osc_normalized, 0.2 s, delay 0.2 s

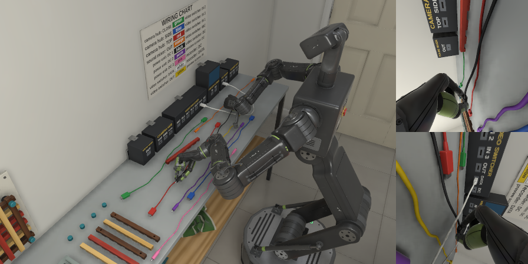R 483 -210 883, 3 -83 -55, 100 4 -1, 0, tips 15 37 124, 16 59 126, 6 44 65, -9 41 58, -21 40 52. L 452 400 884, -2 82 -57, -100 -3 -1, 0, tips 15 -35 124, 16 -57 126, 6 -44 65, -10 -41 58, -22 -41 52. Base. Camera -134 1199 1911, 41 -67 -62, -86 -51 -1

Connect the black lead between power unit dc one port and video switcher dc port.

[0.001, 0.100, 0.208, 0.006, 0.000, 0.071, 0.99, 0.006, 0.032, -0.015, 0.008, -0.027, -0.014, 0.000, 0.000, 0.000, 0.002, 0.008, -0.006, -0.003, 0.008, -0.006, 0.004, -0.166, 0.212, 0.001, 0.000, -0.064, 0.99, 0.002, -0.034, -0.014, 0.003, 0.028, -0.015, 0.000, 0.000, 0.000, 0.000, 0.000, 0.000, 0.000, 0.000, 0.000, 0.000, 0.000, 0.000]
